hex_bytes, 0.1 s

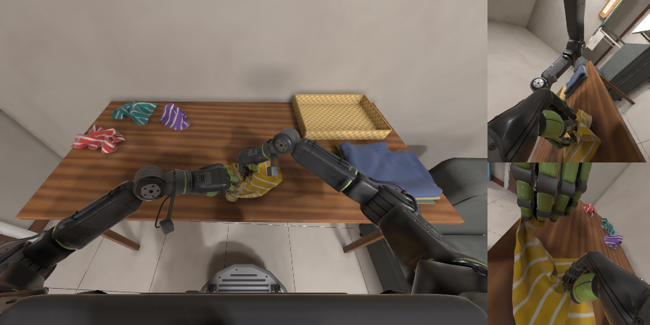R 12 555 378, -4 100 0, -96 -4 27, 0, tips 15 43 123, 21 55 125, 4 55 124, -12 51 122, -28 53 109. L -37 471 264, 42 85 30, -89 46 -6, 0, tips 14 -42 124, 23 -53 126, 4 -52 124, -12 -47 121, -28 -49 109. Base. Head 0 52. Camera 1352, 0 79 62, 100 0 0

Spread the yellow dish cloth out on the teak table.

8037FB7FE808807810FFF8008008008008008007FE7F37F6800800800800800800800800800800800800FFF800800800800800800800800800800800800800800800800800800800800
